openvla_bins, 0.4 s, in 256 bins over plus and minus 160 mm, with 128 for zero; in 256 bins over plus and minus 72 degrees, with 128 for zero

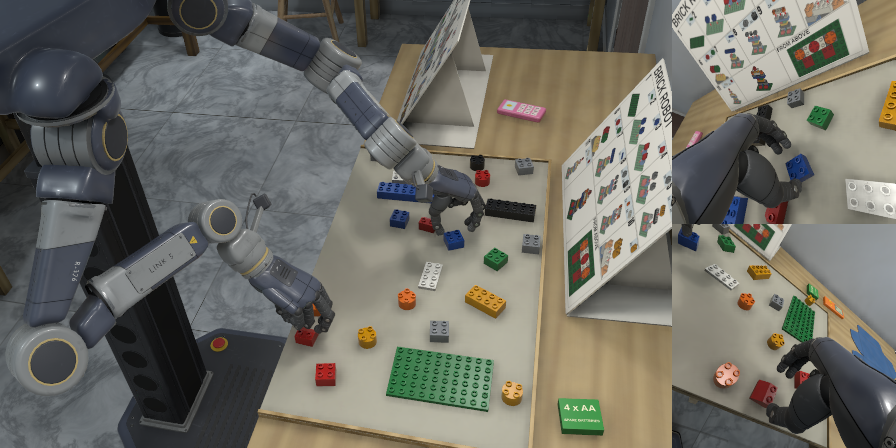R -54 159 1200, 9 74 66, 94 16 -31, 43, tips 15 18 124, 24 75 125, 6 76 125, -10 40 66, -22 39 60. L 224 3 1350, 9 74 67, -97 20 -9, 42, tips 15 -18 124, 24 -76 125, 6 -76 125, -10 -40 66, -21 -39 59. Base. Camera 976, -9 -74 -67

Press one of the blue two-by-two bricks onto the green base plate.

128 131 133 128 128 128 115 128 128 128 128 128 128 128 128 128 128 128 128 128 128 128 127 128 128 128 128 128 112 128 128 128 128 128 128 128 128 128 128 128 128 128 128 128 128 128 128
